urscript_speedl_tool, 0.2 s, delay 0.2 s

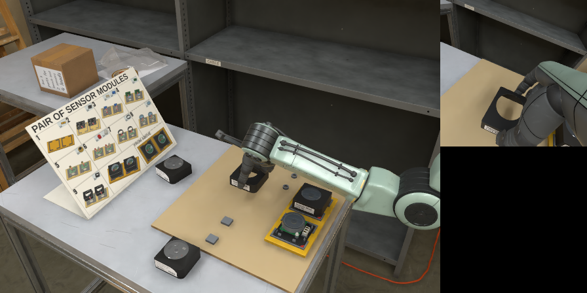R 58 732 898, -27 95 16, 53 0 85, 50, tips 19 10 149, 19 104 150, 8 54 76, -13 51 67. Base. Camera 829, -2 58 82, 100 3 0

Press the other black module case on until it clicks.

speedl(in_tool([-0.206, -0.088, -0.063, 0.00, 0.00, 0.00]), a=5)
rq_move(178)
set_thumb([0.000, 0.000, 0.000])
set_index([0.000, 0.000, 0.000])
set_middle([0.000, 0.000, 0.000])
set_ring([0.000, 0.000, 0.000])
set_base([0.000, 0.000, 0.00])
